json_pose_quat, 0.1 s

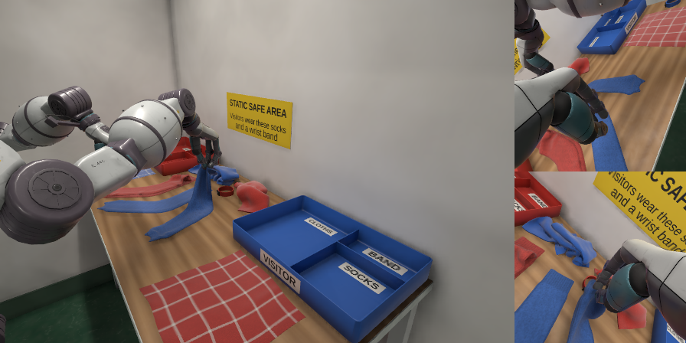R 768 -11 142, 0 0 -100, 95 31 0, 0, tips 20 54 151, 30 70 154, 5 66 153. L 493 32 143, -1 0 -100, -83 56 1, 5, tips 20 -46 153, 31 -72 156, 6 -69 155. Base. Camera 382 -884 477, 54 76 -36, 82 -57 1
{"right": {"position": [0.768, -0.011, 0.142], "rotation": [0.001, -0.586, -0.810, 0.002], "gripper": 0.000, "thumb": [0.020, 0.054, 0.151], "index": [0.030, 0.070, 0.154], "middle": [0.005, 0.066, 0.153]}, "left": {"position": [0.493, 0.032, 0.143], "rotation": [0.005, 0.467, -0.884, -0.002], "gripper": 0.005, "thumb": [0.020, -0.046, 0.153], "index": [0.031, -0.072, 0.156], "middle": [0.006, -0.069, 0.155]}, "base": [0.000, 0.000, 0.000]}

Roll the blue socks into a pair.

{"right": {"position": [0.775, -0.025, 0.140], "rotation": [0.001, -0.586, -0.810, 0.001], "thumb": [0.025, 0.077, 0.140], "index": [0.029, 0.050, 0.146], "middle": [0.006, 0.060, 0.150]}, "left": {"position": [0.504, 0.010, 0.135], "rotation": [0.003, 0.503, -0.864, -0.003], "gripper": 0.048, "thumb": [0.020, -0.023, 0.152], "index": [0.031, -0.092, 0.155], "middle": [0.006, -0.092, 0.155]}}
